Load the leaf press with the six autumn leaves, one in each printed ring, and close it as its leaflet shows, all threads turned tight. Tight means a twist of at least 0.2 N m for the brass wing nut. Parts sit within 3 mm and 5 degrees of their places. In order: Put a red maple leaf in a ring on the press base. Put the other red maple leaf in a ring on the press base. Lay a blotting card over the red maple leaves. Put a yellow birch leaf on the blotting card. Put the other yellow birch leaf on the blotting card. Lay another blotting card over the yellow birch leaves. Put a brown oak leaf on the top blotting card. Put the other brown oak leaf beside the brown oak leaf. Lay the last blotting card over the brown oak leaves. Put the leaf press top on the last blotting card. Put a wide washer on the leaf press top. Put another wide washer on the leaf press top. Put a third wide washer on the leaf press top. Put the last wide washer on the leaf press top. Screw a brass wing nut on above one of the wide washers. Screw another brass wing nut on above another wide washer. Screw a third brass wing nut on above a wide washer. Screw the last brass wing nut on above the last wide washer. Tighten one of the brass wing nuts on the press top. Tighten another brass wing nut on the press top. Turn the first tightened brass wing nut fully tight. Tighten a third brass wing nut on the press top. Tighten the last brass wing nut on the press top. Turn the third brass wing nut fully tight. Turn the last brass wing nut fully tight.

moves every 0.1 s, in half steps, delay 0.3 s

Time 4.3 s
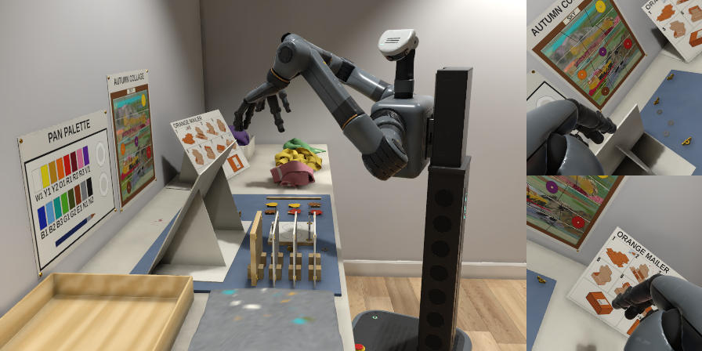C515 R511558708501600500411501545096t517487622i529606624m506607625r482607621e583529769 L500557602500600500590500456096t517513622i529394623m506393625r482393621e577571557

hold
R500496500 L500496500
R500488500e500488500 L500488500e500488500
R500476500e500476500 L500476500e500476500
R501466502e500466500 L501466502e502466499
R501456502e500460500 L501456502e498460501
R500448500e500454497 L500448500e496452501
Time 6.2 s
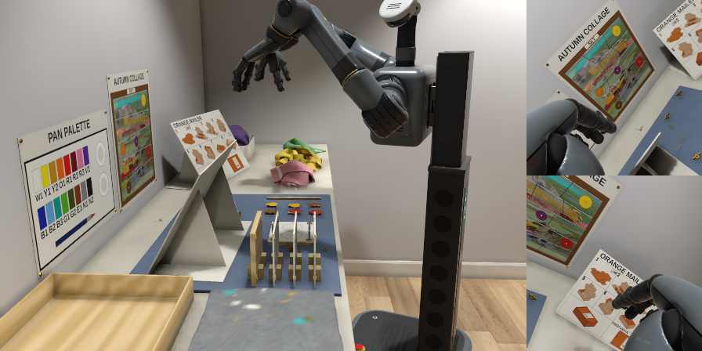C515 R511529708501600500411501545096t517487622i529606624m506607625r482607621e584502768 L500528602500600500590500456096t517513622i529394623m506393625r482393621e576544557

R500460500e500462500 L500462500e502462499
R500462500e500462500 L500462500e500462500
R501462502e498462501 L500462500e500462500
R501464502e500460503 L500464500e503462500
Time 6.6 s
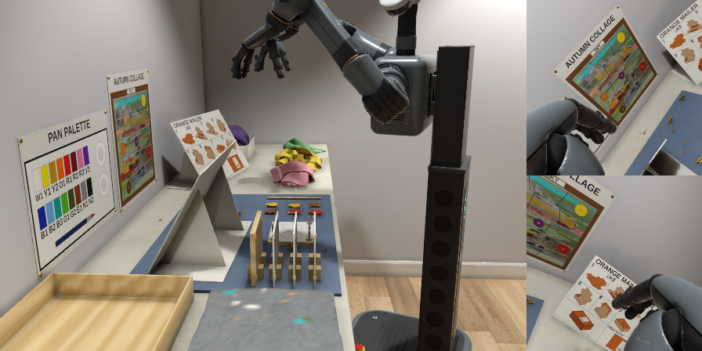C515 R511520708501600500411501545096t517487622i529606624m506607625r482607621e584491768 L500518602500600500590500456096t517513622i529394623m506393625r482393621e576533557

R500470500e500462503 L501468502e507464499
R500478500e498474501 L501478502e504474499
Re500488500 Le503490500
L500498500
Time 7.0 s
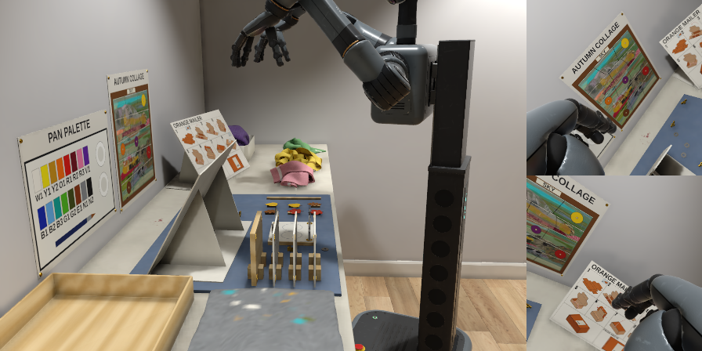C515 R511512708501600500411500545096t517487622i529606624m506607625r482607621e584483769 L500510602500600500590500456096t517513622i529394623m506393625r482393621e577525557

hold
R500498500
hold
L500498500500498500500
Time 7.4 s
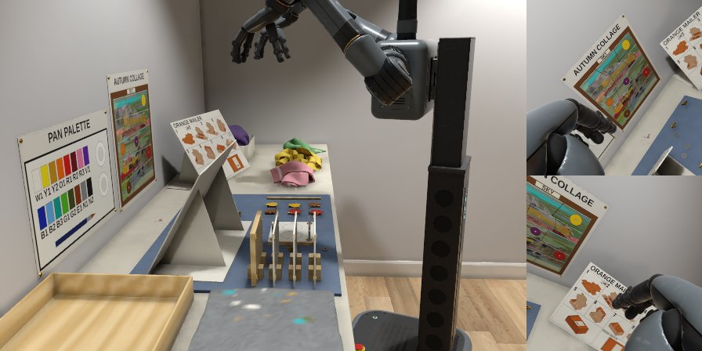C515 R511511708501600500411501545096t517487622i529606624m506607625r482607621e584481769 L500510602500600500590500456096t517513622i529394623m506393625r482393621e577524557

L493504495499490496500
L485512489496478493500
L479520484495466488500
L475524480494456484500
L472524477496454483500
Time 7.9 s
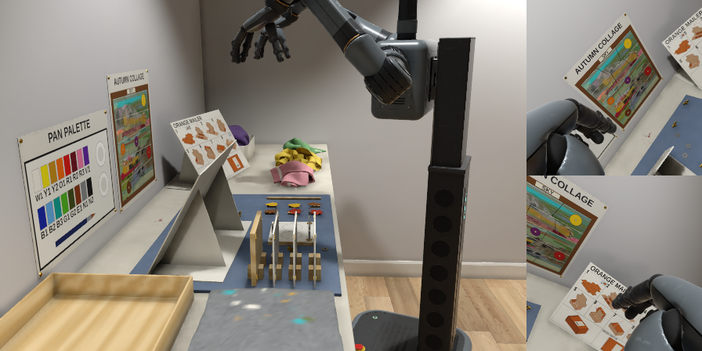C515 R511511708501600500411500545096t517487622i529606624m506607625r482607621e584481769 L499510601502600499592498460096t517513622i529394623m506393625r482393621e577522557

L471524478499452483500
L471526478500452482500
L471526475501452483500
L469526473501452483500
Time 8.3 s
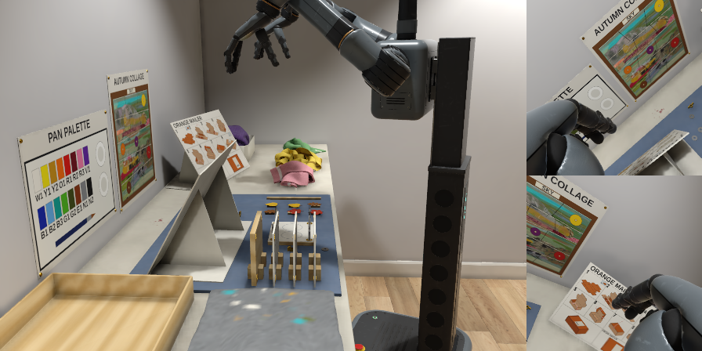C515 R511511708501600500411500545096t517487622i529606624m506607625r482607621e584481769 L495515597512599498598488487096t517513622i529394623m506393625r482393621e575518557

L472526474504454483500e484468509
L474524475505454485500e487468509
L474524475505452485500
L472526474508452485500
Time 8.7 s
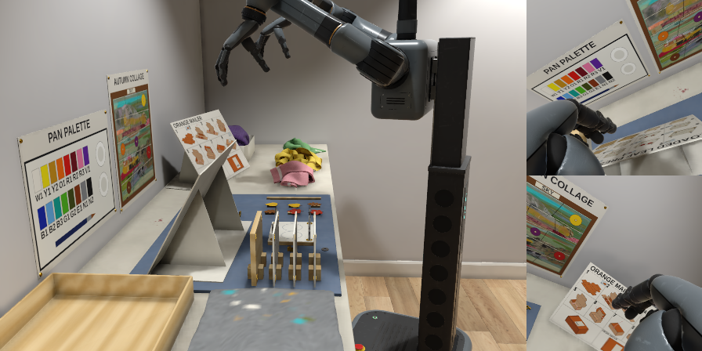C515 R511511708501600500411500545096t517487622i529606624m506607625r482607621e584481769 L488521591526596508592473527096t517513622i529394623m506393625r482393621e571510559

L472526474510454487500
L474526472511454488500
L474526472512452490500
L475526474514452488500
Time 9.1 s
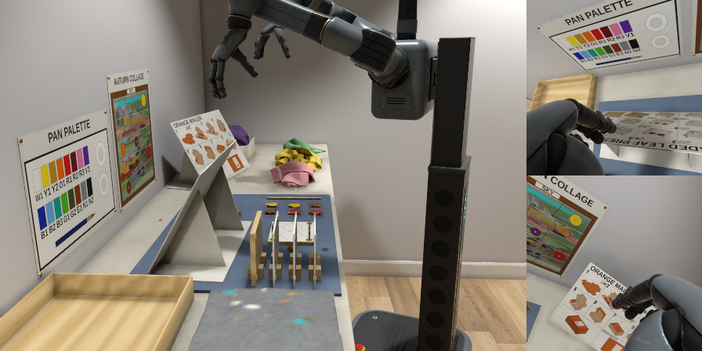C515 R511511708501600500411500545096t517487622i529606624m506607625r482607621e584481769 L482526586532592524574460555096t517513622i529394623m506393625r482393621e567504562

L475526474515454490500
L477526473515454493500
L478524474513456494500
L483520480512464495500
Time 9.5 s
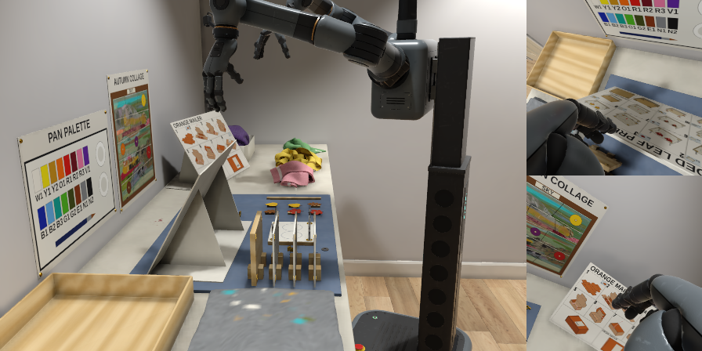C515 R511511708501600500411500545096t517487622i529606624m506607625r482607621e584481769 L476532581528586544547448572096t517513622i529394623m506393625r482393621e562501565

L488514486509472498500
L494506492504484499500
hold
hold
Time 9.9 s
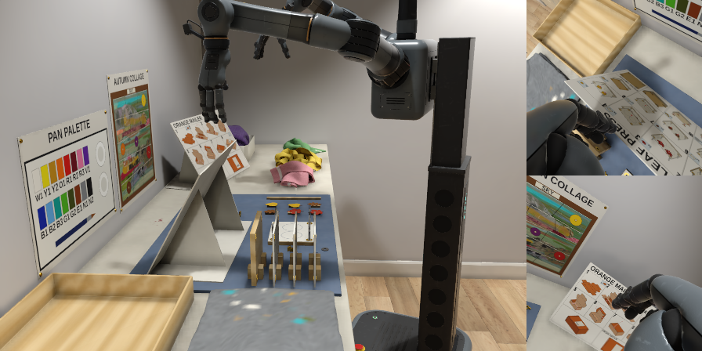C515 R511511708501600500411500545096t517487622i529606624m506607625r482607621e584481769 L471537576516579559522439576096t517513622i529394623m506393625r482393621e560499566

hold
Rm500499500
Rm500488501r501494501
Rm500457489r503467498
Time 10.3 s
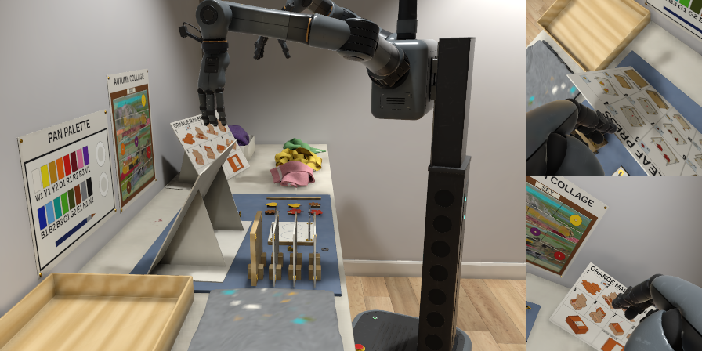C515 R511511708501600500411501545096t517487622i529606624m506607625r482607621e584481769 L471537576514579560518438577096t517513622i529394623m506393625r482393621e560499566

Ri500499500m500442465r505439475
Rm500455456r504444454
Rm500479465r502469451
Rr500492472
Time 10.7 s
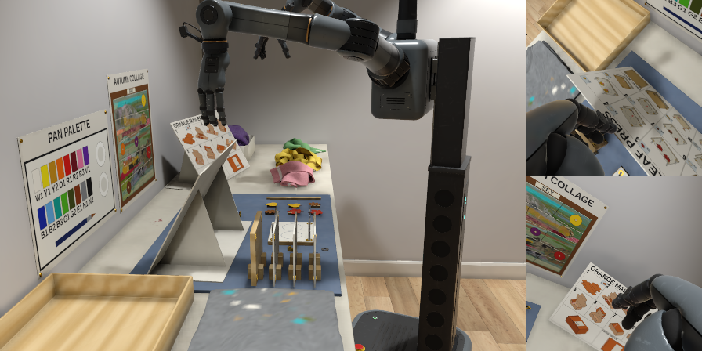C515 R511511708501600500411501545088t517487622i529606624m506578621r484586622e584481769 L471537576514579560518438577096t517513622i529394623m506393625r482393621e560499566

Rm500498493r500498491
Rm500499495r500500495
Rm500500497r500500496 B500500502
B499500508
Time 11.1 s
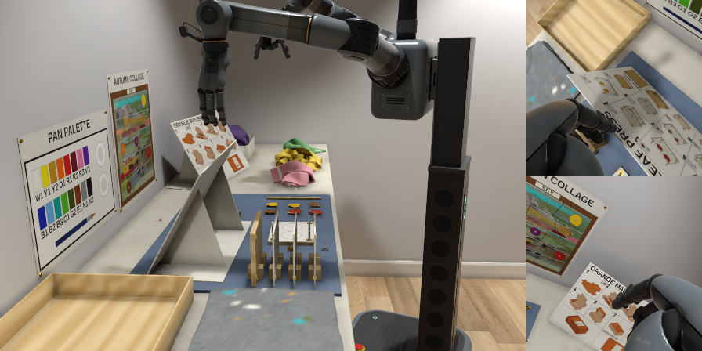C515 R511511708501600500411501545071t517487622i529605624m506544579r487540571e584481769 L471537576514579560518438577096t517513622i529394623m506393625r482393621e560499566

B498500519
L502500499 B498500530
L503500495 B497500541
R500498494 B496500549
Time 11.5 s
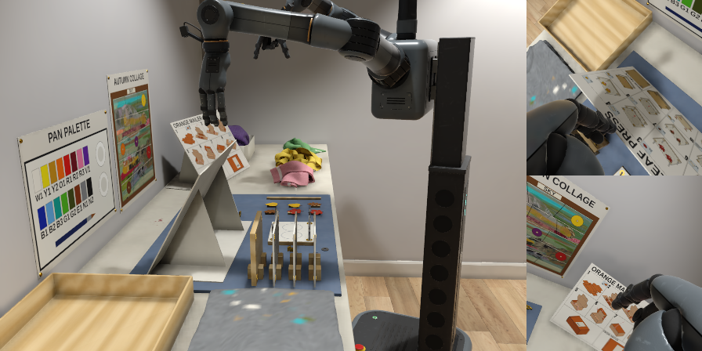C515 R510511706501600500410501543071t517487622i529605624m506544575r487540567e582481768 L473537573512579560517439577096t517513622i529394623m506393625r482393621e563499565

L502500496 B495500557
R503500497 L503500497 B494500564
B493500570
B493500575
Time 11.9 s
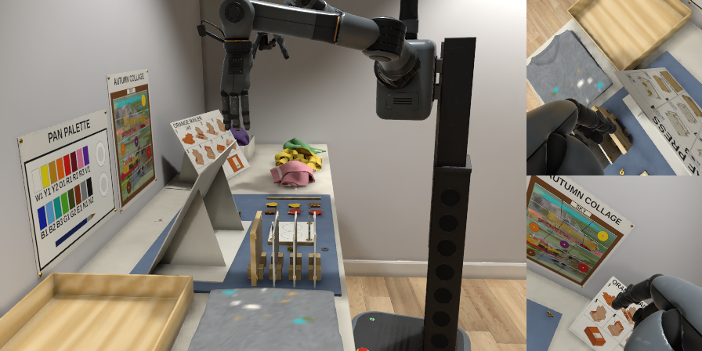C515 R508511690501600500405501532071t517487622i529605624m506544575r487540567e574481762 L487537554505579561507438578096t517513622i529394623m506393625r482393621e574499558

R503498497 B493500578
L502498499 B493499581
B493499583
B493499582
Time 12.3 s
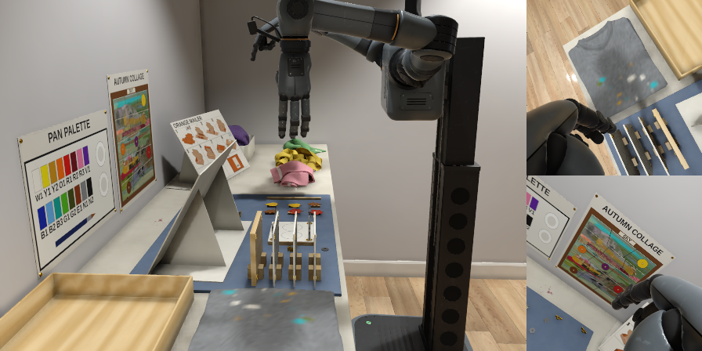C515 R510511659501600500400501508071t517487622i529605624m506544575r487540567e555481743 L523537522491579561489438578096t517513622i529394623m506393625r482393621e609499546

B493499580
B493499577
B493500573
L500500503 B494500567
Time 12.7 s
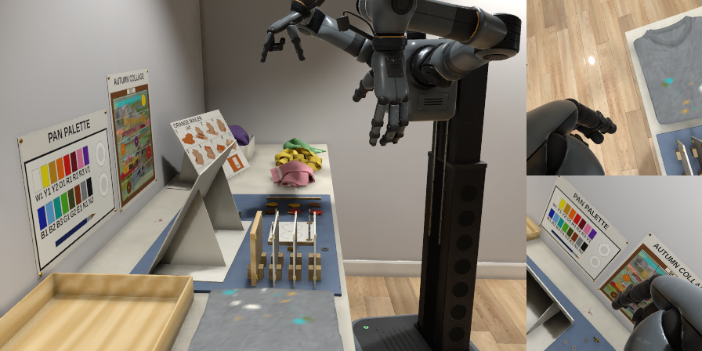C515 R520511629501600501401501484071t517487622i529605624m506544575r487540567e543481721 L565537498476579557470438573096t517513622i529394623m506393625r482393621e642499543

B495500559
R497500503 B495500552
B496500543
L497498503 B497500533
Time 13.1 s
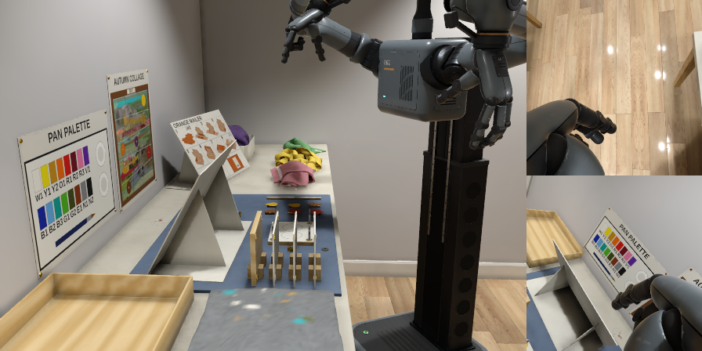C515 R533511606500600501407500465071t517487622i529605624m506544575r487540567e537481701 L604537488465579551456438565096t517513622i529394623m506393625r482393621e671499547

R497500503 B498500523
R495500504 L494500502 B498500514
L494500502
hold
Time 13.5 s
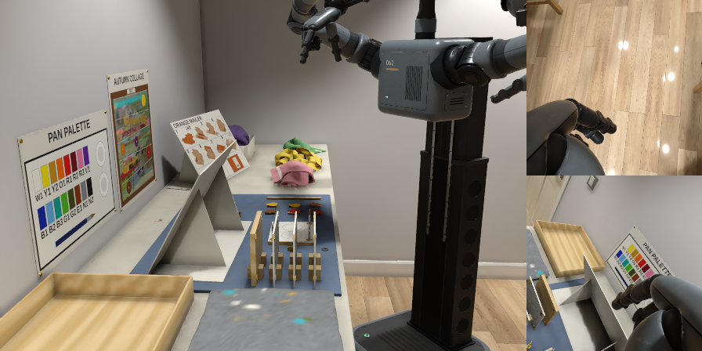C515 R542511596500600501411500455071t517487622i529605624m506544575r487540567e536481690 L625537485460579547449438560096t517513622i529394623m506393625r482393621e685499552

hold
hold
hold
hold
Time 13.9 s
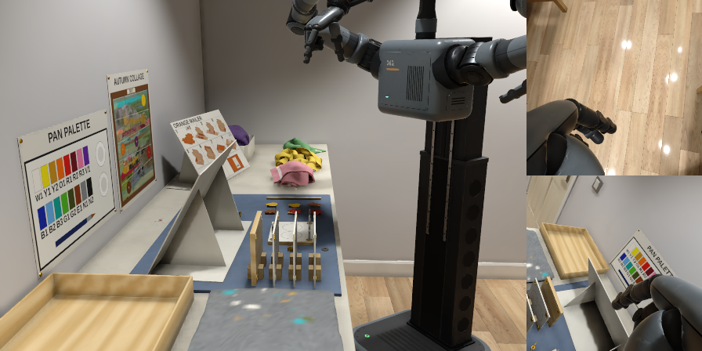C515 R542511595500600501411500454071t517487622i529605624m506544575r487540567e536481690 L626537485459579546449438560096t517513622i529394623m506393625r482393621e686499552

hold
R504504499497500497500
R512514495495498491500
R522524489492496481500
